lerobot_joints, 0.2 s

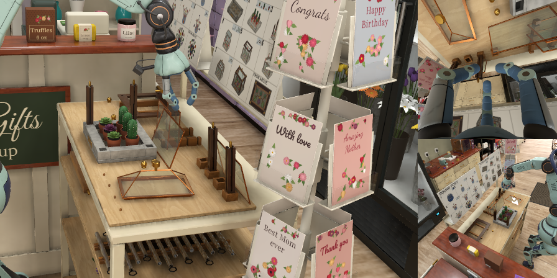R joints 11 12 98 1 45 -55, 520 -105 1073, 27 -6 -96, 71 69 15, 34, tips 0 -24 146, 22 13 147, -22 12 147. Torso joints 266. Base. Camera 3 -1604 1617, 35 86 -38, 93 -35 7
{"j1.pos": 11.3, "j2.pos": 12.4, "j3.pos": 98.1, "j4.pos": 1.4, "j5.pos": 45.3, "j6.pos": -55.1, "grip.pos": 24, "thumb_x.pos": 0.0, "thumb_y.pos": -24.4, "thumb_z.pos": 146.0, "index_x.pos": 22.1, "index_y.pos": 12.8, "index_z.pos": 146.8, "middle_x.pos": -22.5, "middle_y.pos": 12.3, "middle_z.pos": 147.1, "t1.pos": 266.2, "forward.pos": 0.0, "left.pos": 0.0, "turn_left.pos": 0.0}

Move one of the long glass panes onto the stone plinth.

{"j1.pos": 16.3, "j2.pos": 17.4, "j3.pos": 93.9, "j4.pos": 6.6, "j5.pos": 42.3, "j6.pos": -69.3, "grip.pos": 24, "thumb_x.pos": 0.0, "thumb_y.pos": -24.4, "thumb_z.pos": 146.0, "index_x.pos": 22.0, "index_y.pos": 12.9, "index_z.pos": 146.9, "middle_x.pos": -22.8, "middle_y.pos": 12.5, "middle_z.pos": 147.3, "t1.pos": 266.2, "forward.pos": -0.2, "left.pos": 0.2, "turn_left.pos": 0.0}
